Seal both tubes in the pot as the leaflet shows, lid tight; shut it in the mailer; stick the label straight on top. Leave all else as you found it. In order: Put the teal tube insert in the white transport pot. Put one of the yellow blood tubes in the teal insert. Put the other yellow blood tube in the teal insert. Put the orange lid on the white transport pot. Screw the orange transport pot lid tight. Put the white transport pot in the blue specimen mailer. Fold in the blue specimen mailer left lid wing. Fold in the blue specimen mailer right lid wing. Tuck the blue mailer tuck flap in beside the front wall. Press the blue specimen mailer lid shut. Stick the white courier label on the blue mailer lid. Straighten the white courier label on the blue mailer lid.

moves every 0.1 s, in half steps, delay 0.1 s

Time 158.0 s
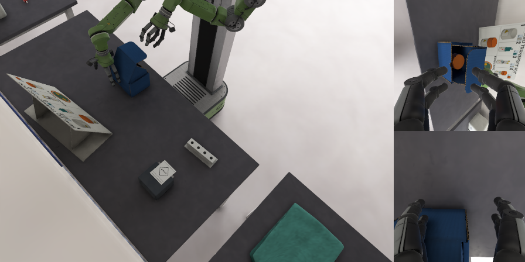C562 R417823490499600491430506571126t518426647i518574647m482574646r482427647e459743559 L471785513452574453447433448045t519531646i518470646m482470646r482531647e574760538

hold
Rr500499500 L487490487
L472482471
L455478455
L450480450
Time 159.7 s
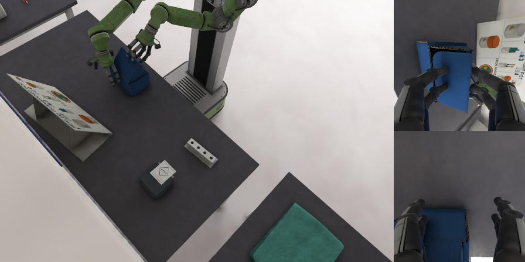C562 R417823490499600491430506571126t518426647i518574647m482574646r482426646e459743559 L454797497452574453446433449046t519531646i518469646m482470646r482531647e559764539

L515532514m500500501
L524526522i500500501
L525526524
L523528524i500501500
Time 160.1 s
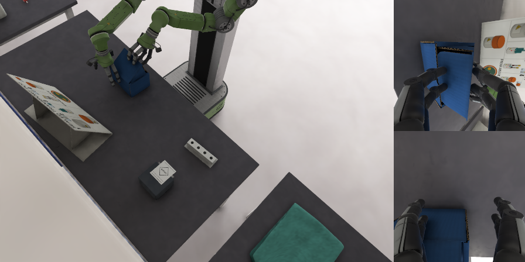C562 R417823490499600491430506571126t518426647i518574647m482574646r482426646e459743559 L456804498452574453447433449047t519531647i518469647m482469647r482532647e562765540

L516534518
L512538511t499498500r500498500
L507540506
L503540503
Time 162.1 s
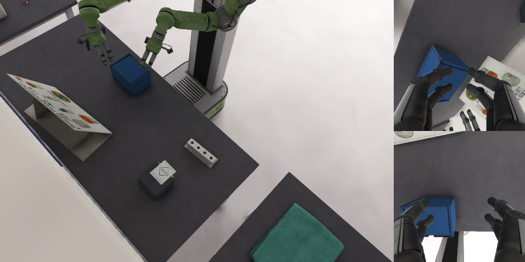C562 R411793500500600494428504569109t519437647i518562647m482559647r482439647e458736565 L468798486463583458495453412023t518521645i518483645m482483645r482520645e563763540

R478438550509500498500t500503500i500496500m500495500r500504500 L508462391530442531500t500504502i500492503m500491503r500506503
R486456536507500497500t500504500i500496500m500495500r500504500 L512464392527444533500t500506503
R496476520i500496500m500495500r500504500 L518468391525444536500
Rt500504500i500496500m500495500r500504500 L523470390524444538500
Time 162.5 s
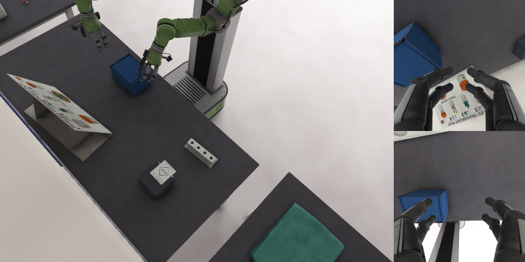C562 R407782509500600498428501569099t519441647i518557647m482553647r482444647e456733568 L470791463461583461540477411026t518522646i518480646m482480646r482521647e554761534

Rt500504500i500496500m500495500r500504500 L527476391526444541500
R500500502502500500500t500504500i500496500m500495500r500505500 L529478392525446545500i500499500
Rt500504500i500496500m500495500r500505500 L534482393522448546500
R502498502t500504500i500496500m500495500r500505500 L538484396522450548500
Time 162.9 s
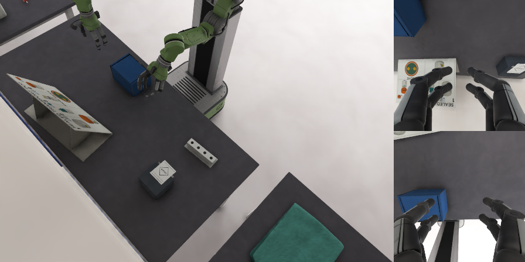C562 R406782510500600500428501569090t519446647i518552647m482547646r482449647e456732568 L475786440452578459573510433028t518522646i518478647m482478647r482522647e550759526

Rt500504500i500496500m500495500r500505500 L542486397522452550500
Rt500504500i500496500m500495500r500505500 L548488398523452552500
Rt500504500i500496500m500495500r500505500 L553492401523454552500
Rt500504500i500496500m500495500r500505500 L556494404521456552500
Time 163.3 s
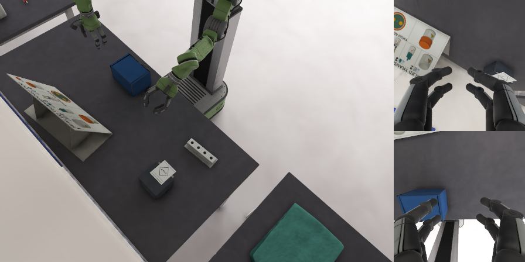C562 R407782510500600500428501569080t519451647i518548647m482541646r482455647e456732568 L483783418441566453581547465028t518522646i518478647m482478647r482522647e550758518

Rt500504500i500495500m500495500r500505500 L562498407521458552500
Rt500504500i500495500m500495500r500505500 L567500411521458552500
Rt500504500i500495500m500495500r500505500 L571502413519460551500
Rt500504500i500495500m500495500r500505500e500480500 L574506418517464551500e509502477
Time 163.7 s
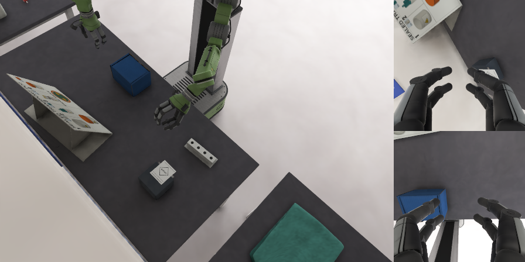C562 R407782510500600500428500569070t519456647i518542647m482536647r482461647e456732568 L496783398435551444563578497028t518522646i518478647m482478647r482522647e553758509

Rt500505500i500495500m500495500r500505500 L579508423515466551500
Rt500505500i500495500m500495500r500505500 L577508429516470549500
Rt500505500i500495500m500495500r500505500 L564508445512476538500
Rt500505500i500495500m500495500r500505500 L545506465506484526500
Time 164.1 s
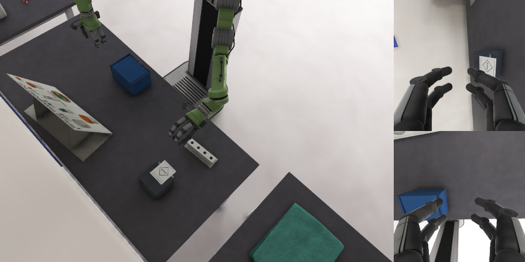C562 R407782510500600500428500569058t519462647i518537647m482530647r482466647e456730569 L512784382433535434530593519028t518522646i518478647m482478647r482522647e558757501

Rt500506500i500495500m500495500r500505500 L522504486503492513500
Rt500506500i500495500m500495500r500505500 L507500497501496504500
Rt500506500i500495500m500495500r500505500
Rt500506500i500494500m500495500r500505500
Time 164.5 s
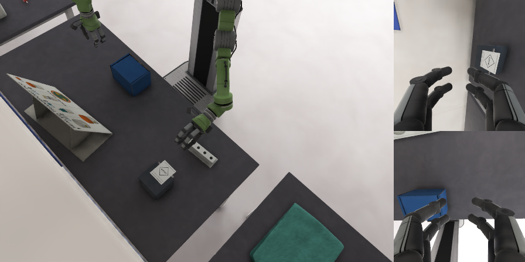C562 R407782510500600500428500569045t519469647i518531647m482524647r482472647e456730569 L516785378434531431521595523028t518522646i518478647m482478647r482522647e560756498

Rt500506500i500494500m500495500r500505500 L499498504
Rt500506500i500494500m500495500r500505500
Rt500506500i500494500m500495500r500505500 L499498504
Rt500506500i500494500m500495500r500505500
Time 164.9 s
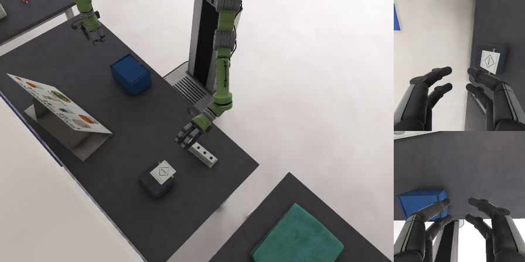C562 R407782510500600500428500569033t519476647i518525647m482519647r482477647e456730569 L516785378434531431521595522028t518522646i518478647m482478647r482522647e559756498

Rt500506500i500494500m500495500r500505500
Rt500506500i500494500m500495500r500505500 L499496504
Rt500506500i500494500m500495500r500505500
Rt500506500i500494500m500497500r500505500
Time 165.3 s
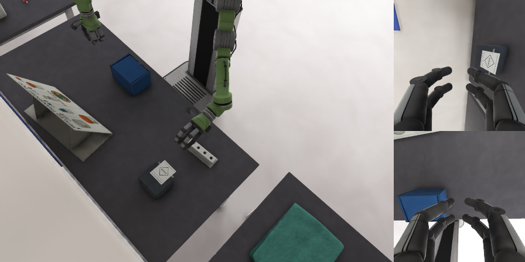C562 R407782510500600500428500569016t519485647i518517647m482512647r482484647e456730569 L516785378434531431521595522028t518522646i518478647m482478647r482522647e559757498

Ri500494500r500505500
Rt500507497i500490496m500491496r500509496
R502502502t500502499i500497499m500498499r500502499e498504498 L499502504e498506498
R501514504t500499500m500502500e498514498 L499512504e500518498
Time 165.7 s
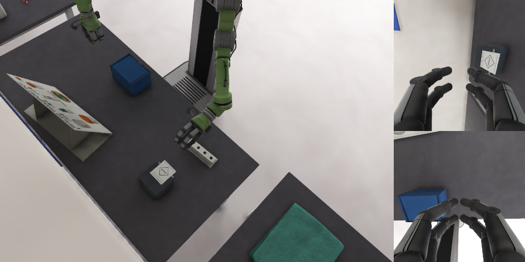C562 R407782510500600500428500569000t519492646i518508645m482506645r482492645e456730569 L516785378434531431521595522028t518522646i518478647m482478647r482522647e559757498

R501530504m500504502r500498502e498528498 L499528504e498528498
R499546504e498538498 L502542502e499532496
R500542502i500501501e497538497 L500540502e499534496
R500536502e498536498 L500536502e498534498
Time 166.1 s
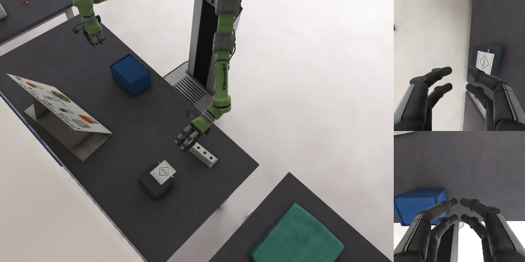C562 R407788510500600500428500569003t519490646i518509646m482510647r482489647e456735569 L516790378434531431521595522028t518522646i518478647m482478647r482522647e559761498

R500530502e498534498 L500532502e498534498
R501536504e498536498 L501534504e500536498
R501534504e498536498 L501532504e500536498
R501534504e498536498 L501534504e498534498
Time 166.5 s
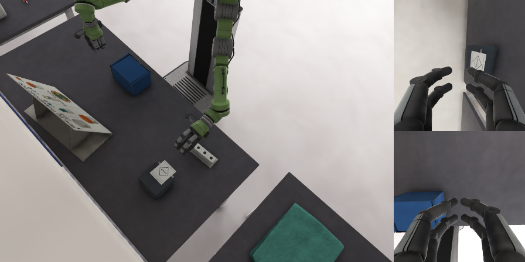C562 R407797510500600500428500569004t519490646i518510647m482510647r482489647e456742569 L515799378434531431521595522028t518522646i518478647m482478647r482522647e559769498

R500532502e497534497 L500532502e498532498
R500532502e498532498 L500530502e498532498
R500530502e498532498 L500528502e498534498
R501528504e498532498 L502526502e500534498
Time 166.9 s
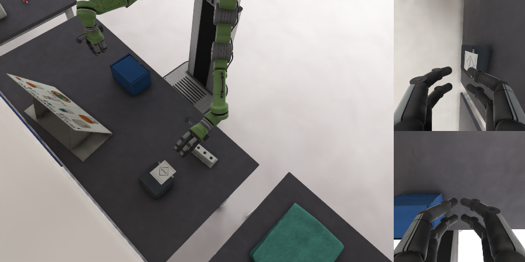C562 R407803510500600500428500569004t519490646i518510647m482510647r482489647e456750569 L515805378434531431521595522028t518522646i518478647m482478647r482522647e559776498

R501520504e498526498 L502518502e500530500
hold
hold
L499496504
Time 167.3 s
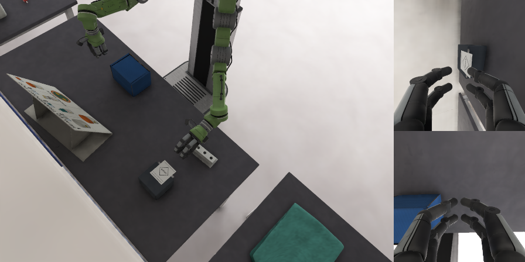C562 R407807510500600500428500569004t519490646i518510647m482510647r482489647e456755569 L516810378434531431521595522028t518522646i518478647m482478647r482522647e559782498

hold
hold
L491516496t500499500i500502500m500502500r500498500
L483534486t500493498i500510497m500510497r500490497
L476548480t500498500i500502500m500502500r500498500
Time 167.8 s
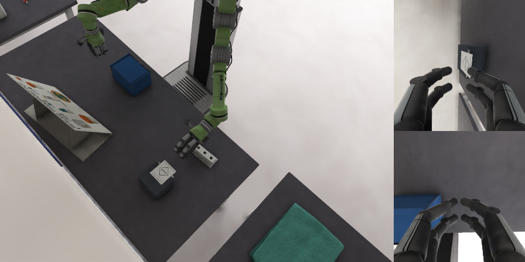C562 R407807510500600500428500569004t519490646i518510647m482510647r482489647e456755569 L515811378434531431521595522028t518522646i518478647m482479647r482521647e559782497

L473548475t500495499i500507498m500507498r500492498
L470538477t500501501i500497501m500497501r500503501
L473522475
L474512478
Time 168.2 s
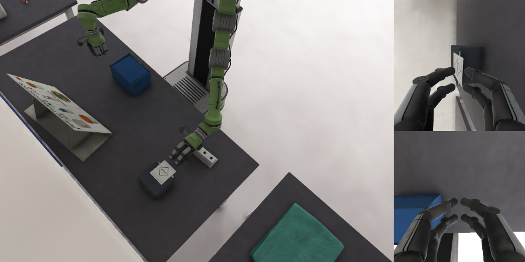C562 R407807510500600500428500569004t519490646i518510647m482510647r482489647e456755569 L509820372434531431521595522017t518517646i518484645m482485645r482515645e557779489

L478506481
L486502489
hold
hold
